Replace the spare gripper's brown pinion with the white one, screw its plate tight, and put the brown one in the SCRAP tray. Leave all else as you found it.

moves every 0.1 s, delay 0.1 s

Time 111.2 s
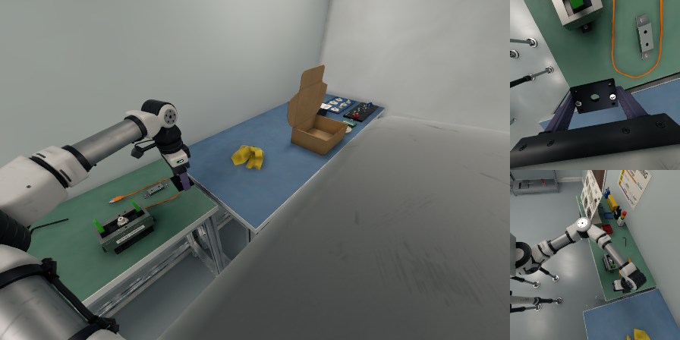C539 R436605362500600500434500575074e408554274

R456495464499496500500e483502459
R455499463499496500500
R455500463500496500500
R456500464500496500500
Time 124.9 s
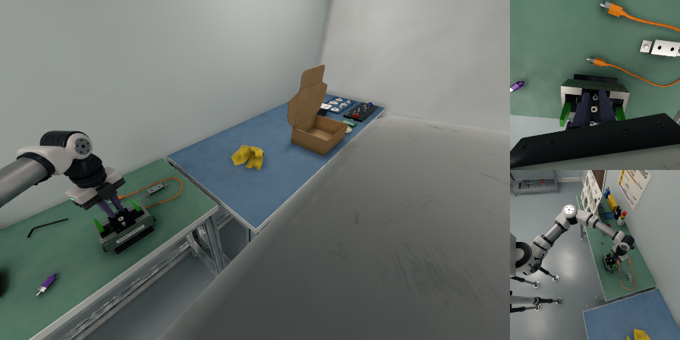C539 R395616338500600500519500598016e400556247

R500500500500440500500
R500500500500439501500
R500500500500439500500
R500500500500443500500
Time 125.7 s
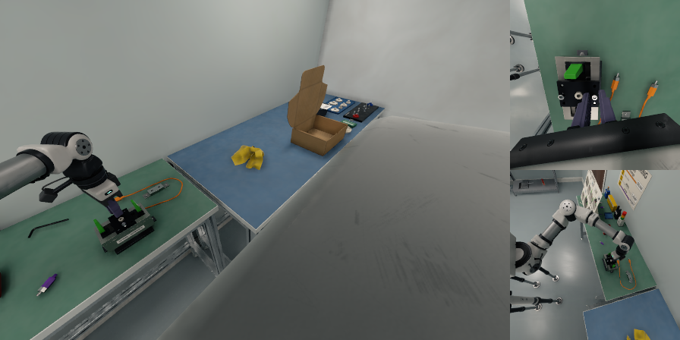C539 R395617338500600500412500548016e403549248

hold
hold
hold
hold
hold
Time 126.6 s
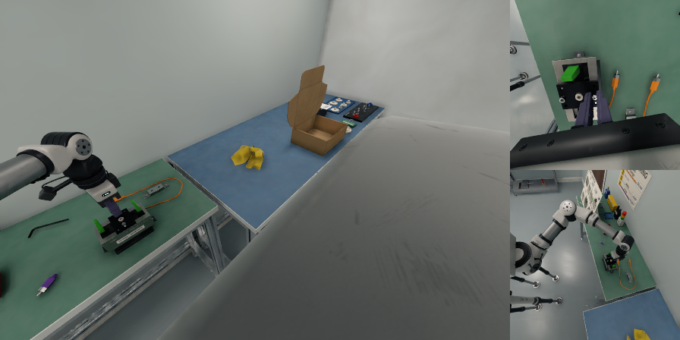C539 R395617338500600500430500571009e402551248

R500500500500560500500e495516499
R500500500500560500500
R500500500500560500500
R500500500500561500500
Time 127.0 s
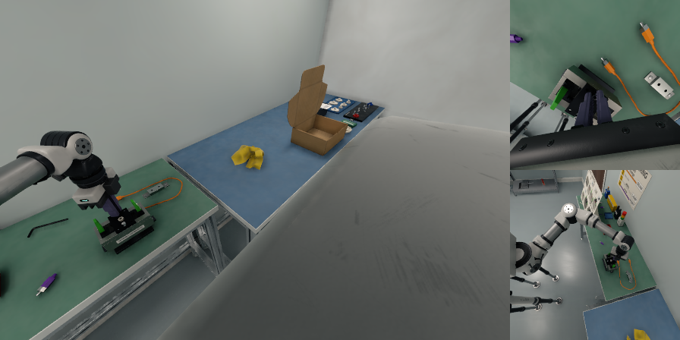C539 R395616338500600500505500600009e400557247

R500500500500561500500
R500500500500561500500
R500500500500560500500
R500500500500561500500
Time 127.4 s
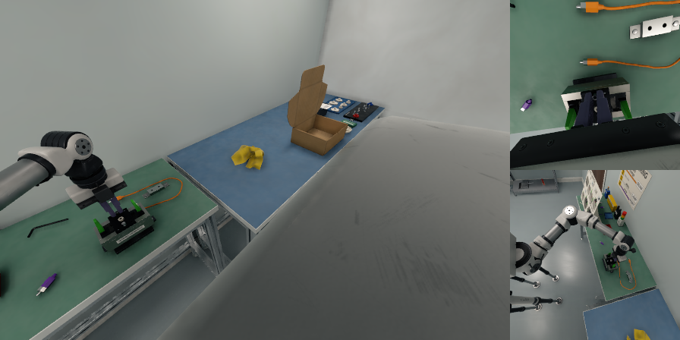C539 R395617338500600500571500570009e399560247

R500500500500561500500
R500500500500561500500
R499500500500560500500
R499500500500560500500
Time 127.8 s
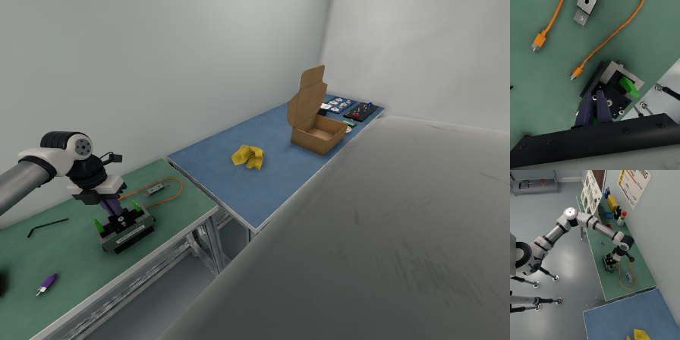C539 R395617338500600500599500484009e398564247

R499500500500561500500
R499500500500561500500
R499500500500560500500
R499500500500560500500
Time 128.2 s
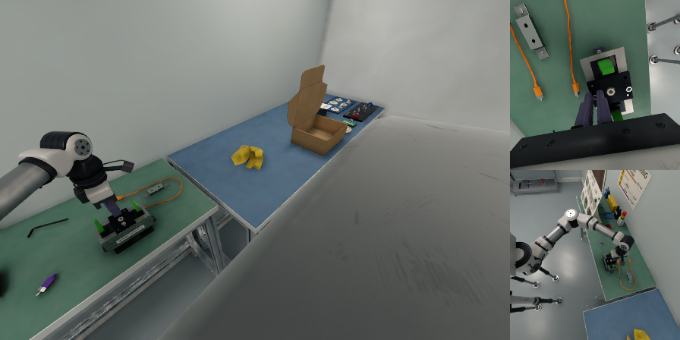C539 R395617338500600500563500422009e398567247

R499500500500561500500
R499500500500561500500
R499500500500560500500
R499500500500560501500
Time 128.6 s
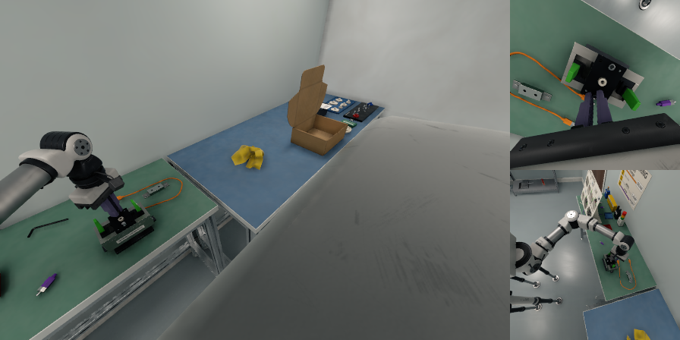C539 R395617338501600500484500401009e397569248

R499500500500561501500
R499500500500561500500
R499500500500557500510
R499500500500537500507
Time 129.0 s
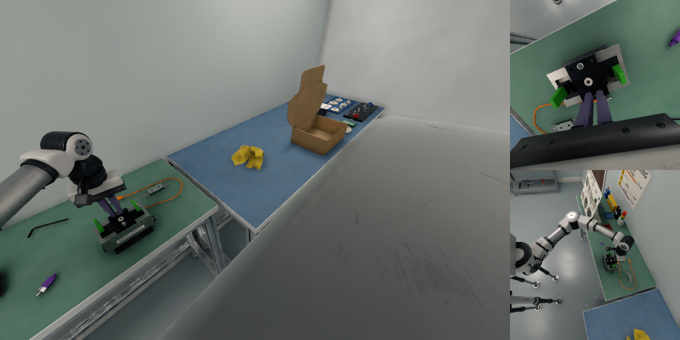C539 R395617338500600500411500454008e397571248

hold
R499500500500503500500
hold
hold
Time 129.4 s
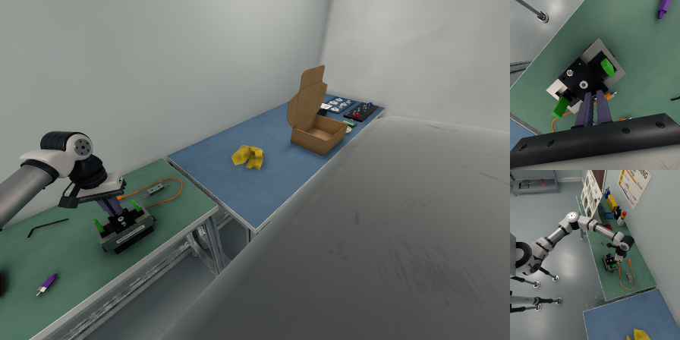C539 R395617338500600500405500467008e397572248

hold
hold
hold
hold
R501500500500476500500e500501501
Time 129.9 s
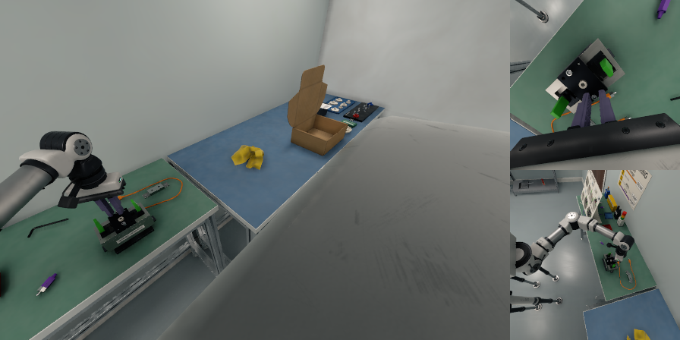C539 R395617338500600500406500467015e397572248

R500500500500453500500
R500500500500440500500
R500500500500440500500
R500500500500439500500
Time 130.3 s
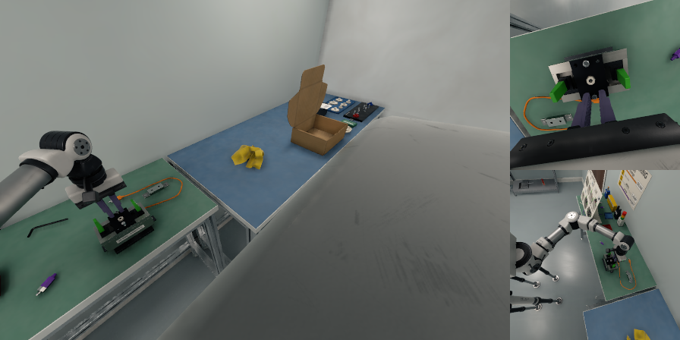C539 R395617338500600500451500413015e397570248

R500499500500439500500
R500500500500439500500
R500500500500440500500e500498500
R500500500500440500500
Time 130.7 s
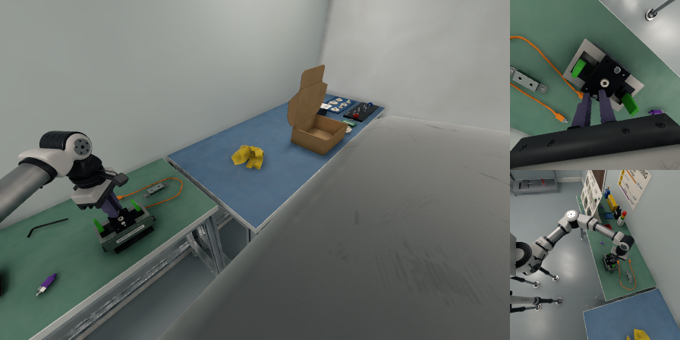C539 R395617338500600500532500405015e397568248

R500500500500439500500
R500500500500439500500
R500499500500439500500
R500500500500440500500
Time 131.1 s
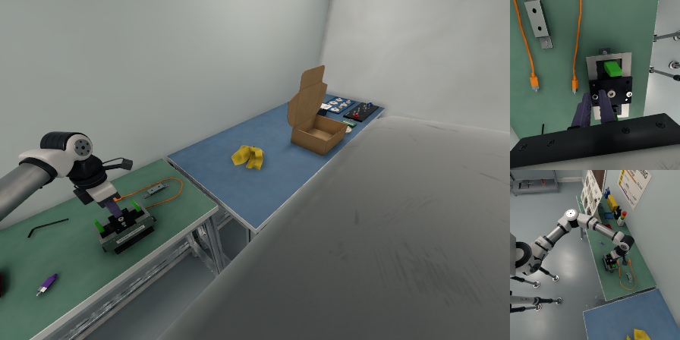C539 R395617338500600500592500460015e398566247

R500500500500440500500
R500500500500439500500
R500500500500439500500
R500500500500439500500
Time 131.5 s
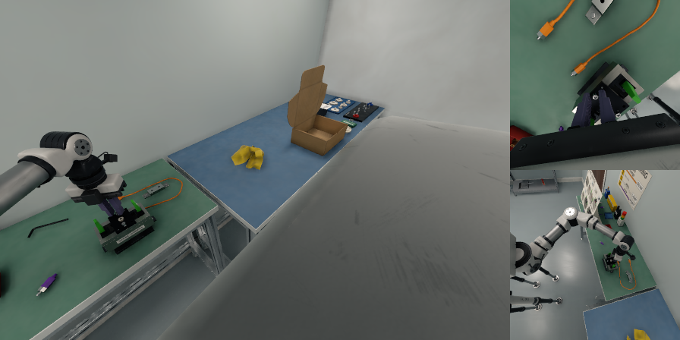C539 R395617338500600500595500532015e398563247

R500499500500440500500
R500500500500440500500
R500500500500439500500
R500500500500439500500e502492501
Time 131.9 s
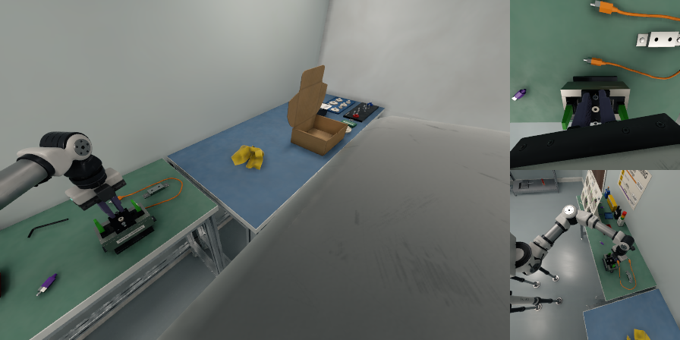C539 R395617338500600500530500595015e400558247

R500500500500439500500
R500500500500440500500
R500500500500440500500
R500500500499439500500
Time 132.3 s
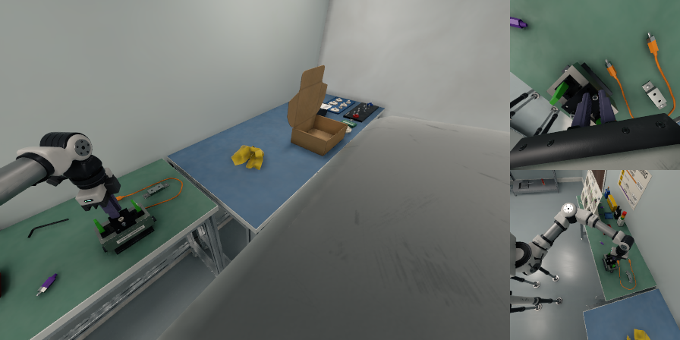C539 R395617338500600500449500586015e401554247

R500500500500443500500
R500500500500463500500
R500500499500484500500
hold
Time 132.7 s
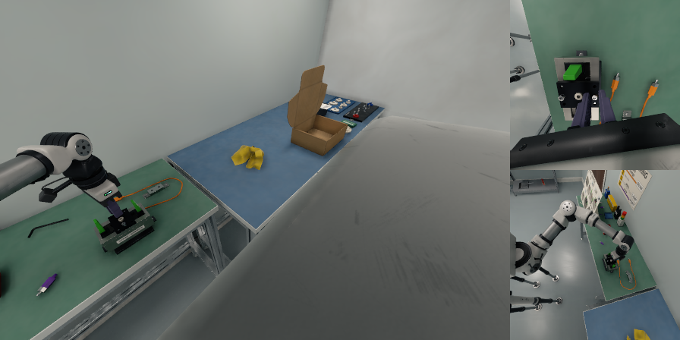C539 R395617338500600500412500547015e402550248

R500500500500500500485
hold
hold
hold
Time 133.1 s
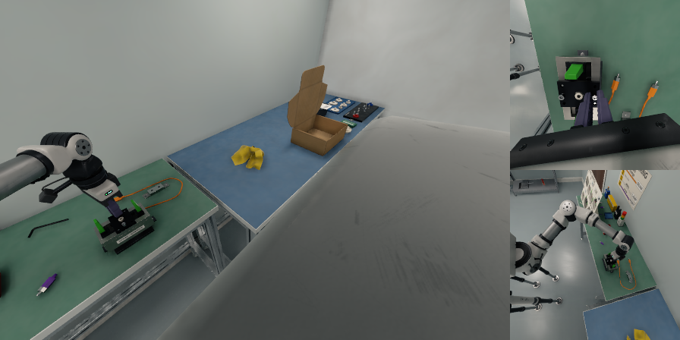C539 R395617338500600500412500547009e402550248

R500500500500504500500
R500500500500523500500
R500500500500545500500
R500500500500558500500
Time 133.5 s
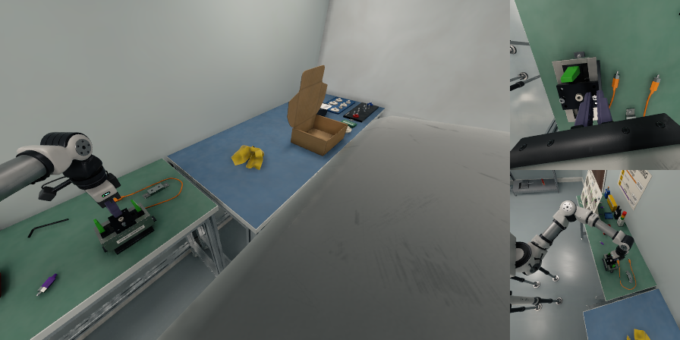C539 R395617338500600500430500571009e402552247

R500500500500560500500
R500500500500560500500
R500500500500560500500
R500500500500561500500
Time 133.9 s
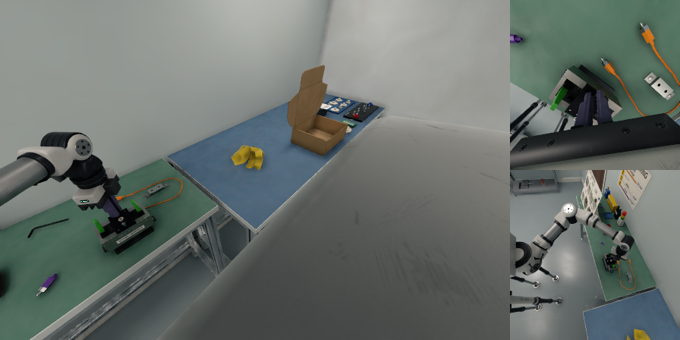C539 R395617338500600500505500600009e400557247

R500500500500561500500
R500500500500561500500e497513500
R500500499500560500500
R500500499500560500500
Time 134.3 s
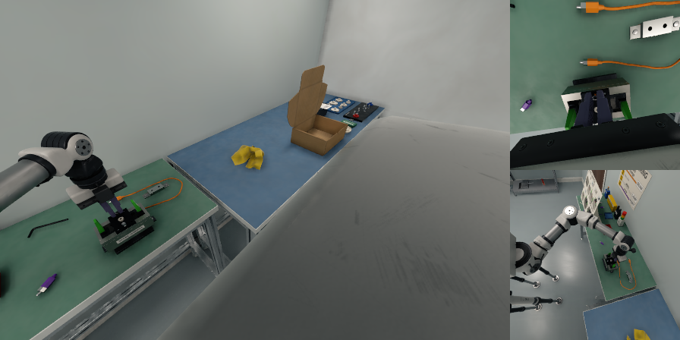C539 R395617338500600500578500563009e399561247

R500500499500560500500
R500500499500561500500
R500500499499561500500
R500500499499561500500
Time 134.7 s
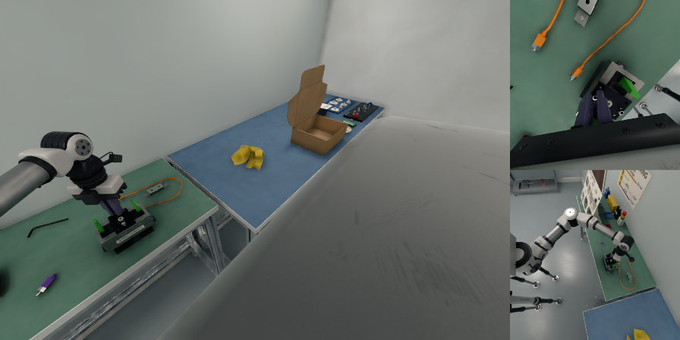C539 R395617338500600501600500495009e398564247

R499500499499560500500
R499500499500560500500
R499499499500560500500
R499499499500561500500
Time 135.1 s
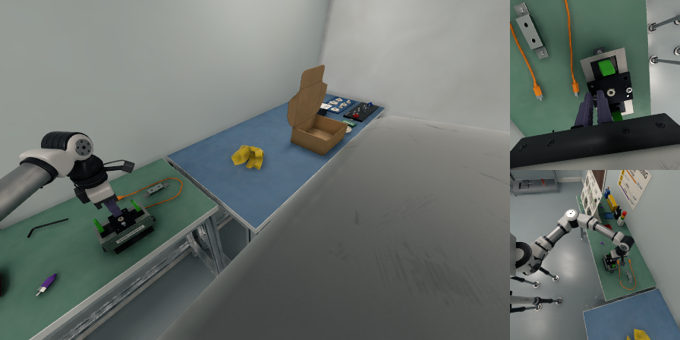C539 R395617338500600500555500416009e398568247

R499500499500561500500
R499500500500560500500
R499500500500560500500
R498499500500560501500
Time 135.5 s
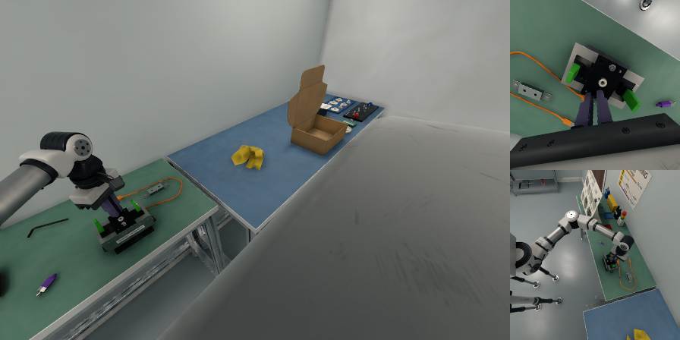C539 R396617338501600500475500403009e397570248

R498499500500561501500
R499499500500560501500
R499499501500557500510
R499499501500537500507
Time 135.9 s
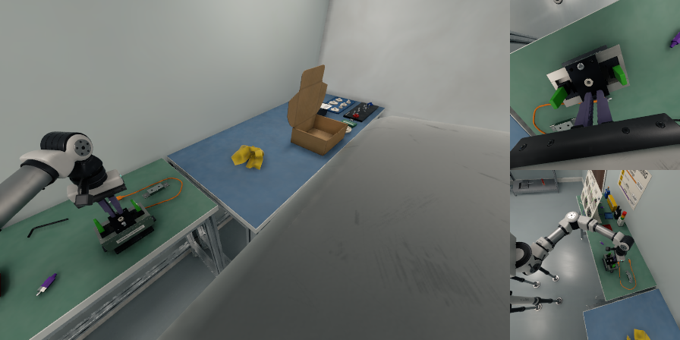C539 R395617338500600500412500453009e397572248

R499499501500516500500
hold
hold
hold
